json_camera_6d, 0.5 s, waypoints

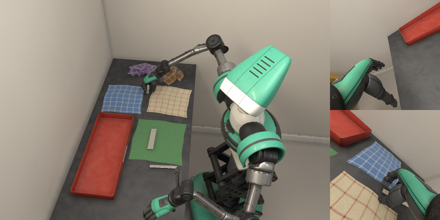R -103 -131 1915, 0 68 73, -100 -5 4, 32, tips 15 23 125, 23 70 126, 6 70 125, -10 40 66, -21 39 60. L -22 435 1225, 0 68 74, 99 -11 10, 96, tips 15 12 123, 21 -106 124, 4 -106 125, -13 -107 122, -28 -104 102. Base. Camera 2229, 0 -68 -74
{"right": {"position": [-0.103, -0.131, 1.915], "rotation": [-0.066, 0.729, -0.682, -0.998, -0.049, 0.044], "gripper": 0.032, "thumb": [0.015, 0.023, 0.125], "index": [0.023, 0.070, 0.126], "middle": [0.006, 0.070, 0.125], "ring": [-0.010, 0.040, 0.066], "little": [-0.021, 0.039, 0.060]}, "left": {"position": [-0.022, 0.435, 1.225], "rotation": [-0.154, -0.728, 0.668, 0.988, -0.114, 0.103], "gripper": 0.096, "thumb": [0.015, 0.012, 0.123], "index": [0.021, -0.106, 0.124], "middle": [0.004, -0.106, 0.125], "ring": [-0.013, -0.107, 0.122], "little": [-0.028, -0.104, 0.102]}, "base": [0.000, 0.000, 0.000]}

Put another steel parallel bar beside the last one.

{"right": {"position": [-0.111, -0.187, 1.984], "rotation": [-0.043, 0.729, -0.683, -0.999, -0.032, 0.029], "gripper": 0.031, "thumb": [0.015, 0.024, 0.125], "index": [0.023, 0.069, 0.126], "middle": [0.006, 0.070, 0.126], "ring": [-0.010, 0.040, 0.066], "little": [-0.021, 0.039, 0.060]}, "left": {"position": [-0.022, 0.434, 1.225], "rotation": [-0.154, -0.728, 0.669, 0.988, -0.114, 0.103], "gripper": 0.096, "thumb": [0.015, 0.012, 0.123], "index": [0.021, -0.106, 0.124], "middle": [0.004, -0.106, 0.125], "ring": [-0.013, -0.107, 0.122], "little": [-0.028, -0.104, 0.102]}, "base": [0.000, 0.000, 0.001]}
